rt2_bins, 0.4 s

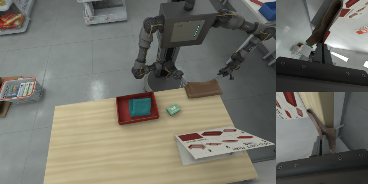R 398 15 25, 76 58 -28, -34 -1 -94, 3. L 391 286 20, 48 -86 -16, 34 1 94, 3. Base. Camera 921 -436 995, -45 3 -89, 12 99 -2

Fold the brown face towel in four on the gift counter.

0 127 128 127 128 122 128 247 126 128 127 127 124 126 247 128 128 128
